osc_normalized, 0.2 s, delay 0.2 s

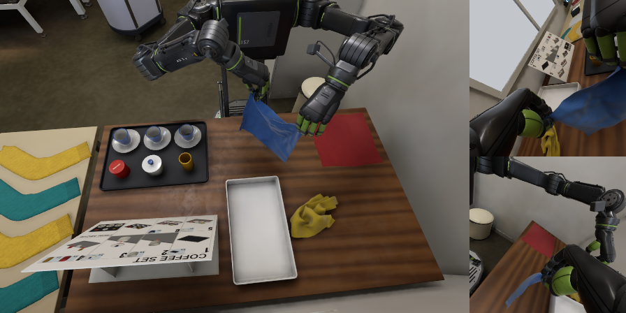R 434 -55 282, 0 7 -100, 8 99 7, 0, tips 16 43 123, 21 55 126, 4 52 124, -12 49 122, -28 51 109. L 587 70 281, 11 0 -99, -65 76 -8, 0, tips 15 -44 123, 22 -54 126, 4 -50 124, -13 -47 122, -28 -49 110. Base. Camera 919 -169 802, -44 5 -90, 9 100 1

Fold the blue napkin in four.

[0.000, 0.000, 0.000, 0.000, 0.000, 0.000, 1.00, 0.000, 0.000, 0.000, 0.000, 0.000, 0.000, 0.000, 0.000, 0.000, 0.000, 0.000, 0.000, 0.000, 0.000, 0.000, 0.000, 0.000, 0.000, 0.000, 0.000, 0.000, 1.00, 0.000, 0.000, 0.000, 0.000, 0.000, 0.000, 0.000, 0.000, 0.000, 0.000, 0.000, 0.000, 0.000, 0.000, 0.000, 0.000, 0.000, 0.000]
